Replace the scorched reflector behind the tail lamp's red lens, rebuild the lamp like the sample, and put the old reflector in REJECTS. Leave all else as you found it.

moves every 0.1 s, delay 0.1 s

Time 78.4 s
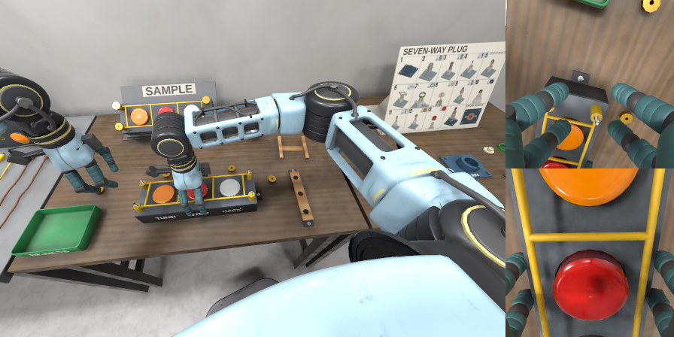C554 R455617317500600500490500600101t518442630i519559631m481559631r481442631e531556326 L404593315501600500464500593034t518525631i519475631m481475631r481524631e376542243

Rt500537500i500444495m500444495r500554495
hold
Rm500444495
R501499499 L501499499
R501491499 L501494499
R501480499 L501488499
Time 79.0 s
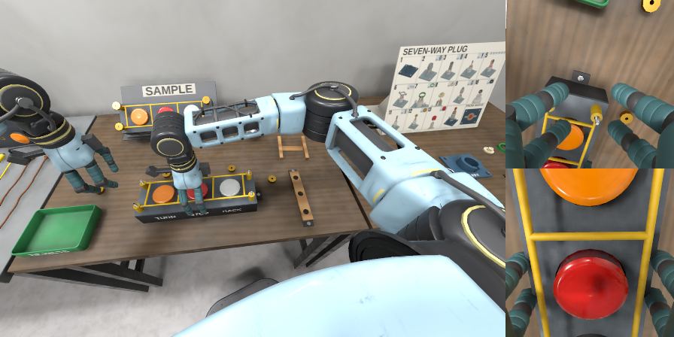C554 R455616317500600500490500600097t518444632i519557632m481557632r481444632e531556326 L404593315501600500464500593034t518525631i519475631m481475631r481524631e376542243

R501471499 L501483499
R502465499e499481501 L501481498
R502462499e499481501 L501482498e502491501
R504463501e501484501 L501485499
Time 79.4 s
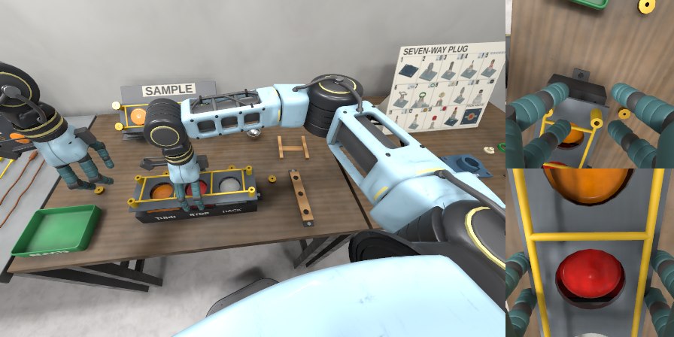C554 R455607317500600500490500600097t518444632i519557632m481557632r481444632e531551327 L404588314501600501464500593034t518525631i519475631m481475631r481524631e376540243

R514466508e511485502 L501488500
R527472517 L504491500t500506500i500493500m500493500r500507500
R543481527500499500500 L515495500500502500500t500514500i500486500m500486500r500515500
R556489536 L530499501500504500500
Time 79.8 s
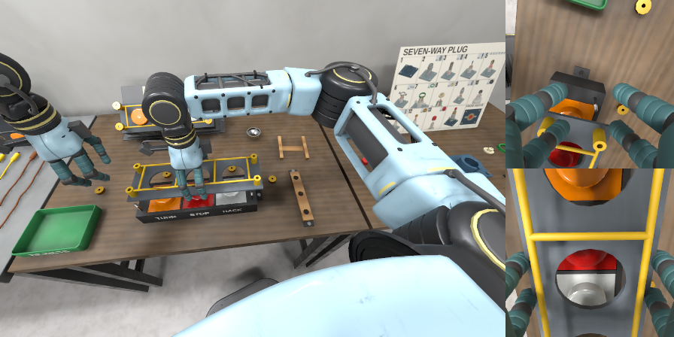C554 R462598322499600500490500599097t518444632i519557632m481557632r481444632e538547328 L406585315501600501465500593045t518531631i519470631m481470631r481530631e377538244

R564494540 L548503502500506501500m500491500
R567497542 L563505503500507501500r500504500
R568498543e559501492 L573507503500509500500
R568499543e556498488 L579508503500510500500
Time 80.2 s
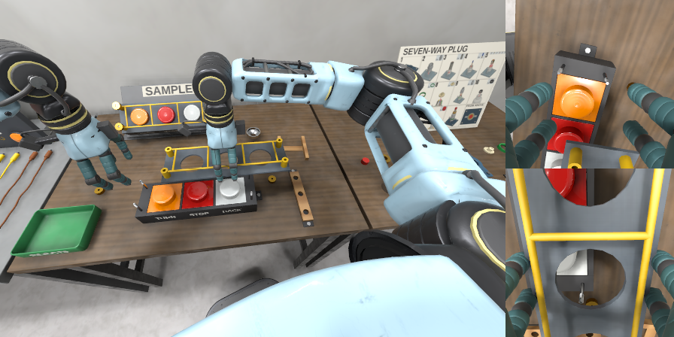C554 R481597335499600500489500599097t518444632i519557632m481557632r481444632e558548327 L422586316500600500471500596061t518539631i519462631m481462631r481539631e381538251

R568499543 L580512503500510499500
R568499543 L577519502500510499500
R568499543 L565532502500509499500
R567501543 L549544501500509499500
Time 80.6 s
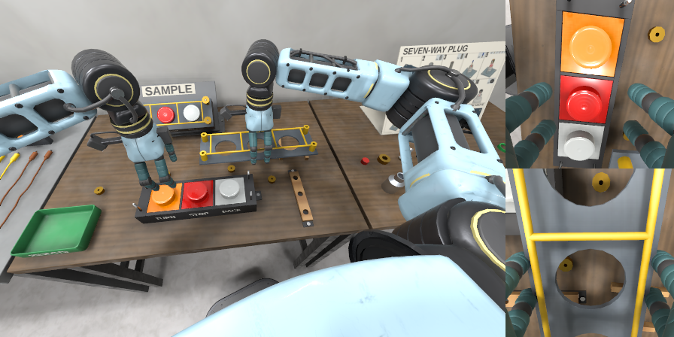C554 R503597348499600499489501599097t518444632i519557632m481557632r481444632e574548321 L446592317499600500482500598062t518539631i519461631m481461631r481539631e392539263

R565508541 L530547500500507499500
R562518539501499499500 L515541498500506499500
R554533534 L505527498
R544547527e513510491 L501514498
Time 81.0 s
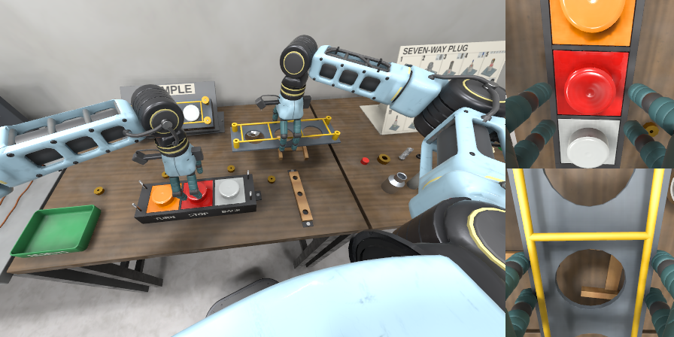C554 R523602361499600499489501599097t518444632i519557632m481558632r481444632e584550315 L454605317500600499489501599062t518539631i519461631m481461631r481539631e396545267

R531556518e505513496 L499506498501501500500
R519557511e500514499 L499502498
R509547504e497513501
R503533500e496509502
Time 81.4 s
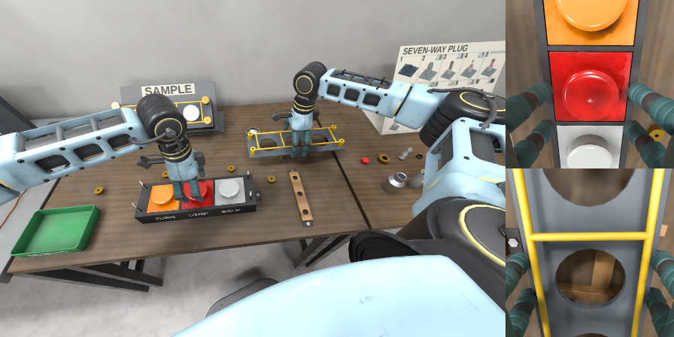C554 R531620366499600499488501599097t518444632i519557632m481557632r481444632e586555314 L454607317500600500490500600062t518539631i519461631m481461631r481539631e396545267

R500518498e497504502
hold
R500501498500500500500
hold
